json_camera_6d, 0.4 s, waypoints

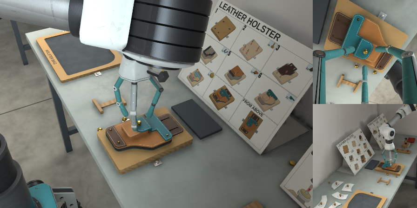R -54 39 936, -2 78 63, -89 27 -36, 61, tips 0 -37 200, 32 19 200, -32 18 200. Base. Camera 704, 0 -76 -64
{"arm": {"position": [-0.054, 0.039, 0.936], "rotation": [0.446, 0.568, -0.692, -0.895, 0.267, -0.357], "gripper": 0.061, "thumb": [0.000, -0.037, 0.200], "index": [0.032, 0.019, 0.200], "middle": [-0.032, 0.018, 0.200]}, "base": [0.000, 0.000, 0.000]}

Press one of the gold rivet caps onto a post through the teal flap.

{"arm": {"position": [-0.096, 0.005, 0.987], "rotation": [0.278, 0.534, -0.799, -0.958, 0.218, -0.187], "gripper": 0.025, "thumb": [0.000, -0.017, 0.200], "index": [0.015, 0.009, 0.200], "middle": [-0.014, 0.009, 0.200]}, "base": [0.000, 0.000, 0.000]}
